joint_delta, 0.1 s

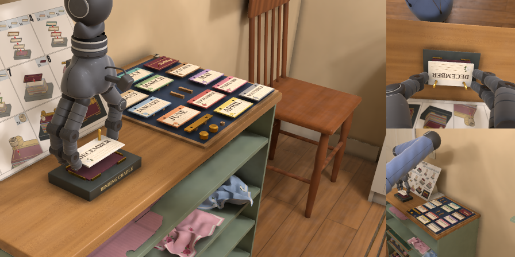R joints 113 5 -113 99 -66 19 105, 695 148 862, 0 0 -100, 20 98 0, 96, tips 0 -60 176, 15 58 178, -15 58 178. Torso joints 561. Camera 264 880 1346, 27 -84 -46, -94 -34 7

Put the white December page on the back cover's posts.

R488499496500504487500485t500508500i500493500m500493500
